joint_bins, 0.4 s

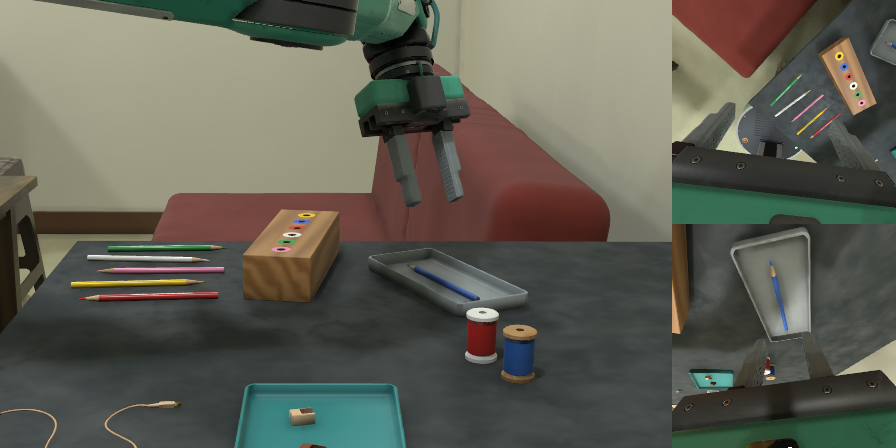R joints 80 26 -89 68 65 -106 -39, 705 -275 100, -8 -48 -87, 99 -17 0, 41. L joints 94 18 -80 90 -86 101 -108, 589 15 286, 0 0 -100, 0 -100 0, 110. Torso joints 591. Camera -65 -1138 355, 58 78 -24, 80 -60 0

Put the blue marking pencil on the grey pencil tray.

144 126 115 130 145 128 132 254 129 128 128 127 129 129 128 255 126
